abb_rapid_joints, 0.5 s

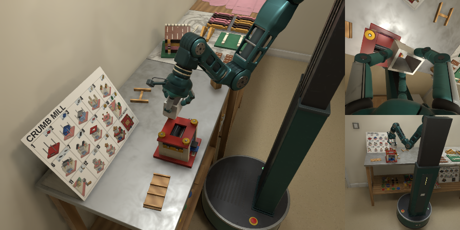R joints -51 24 116 8 -110 142, 365 304 1079, 23 -21 -95, -4 -98 21, 56, tips 0 -34 151, 33 19 152, -32 18 152. Torso joints 798. Base. Camera 89 965 1700, 28 -67 -69, -92 -39 0
MoveAbsJ [-51.2,23.7,116.4,8.1,-110.1,142.0], vmax, fine, tool0;
g_MoveTo 55.9;
Set_thumb [0.0,-34.1,151.4];
Set_index [33.0,19.1,151.7];
Set_middle [-31.7,18.3,152.1];
Set_torso [798.3];
Set_base [0.0,0.0,0.0];

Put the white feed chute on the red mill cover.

MoveAbsJ [-58.3,22.4,111.4,6.4,-104.5,144.2], vmax, fine, tool0;
g_MoveTo 41.0;
Set_thumb [0.0,-27.2,149.7];
Set_index [19.0,13.1,147.7];
Set_middle [-16.7,11.3,147.1];
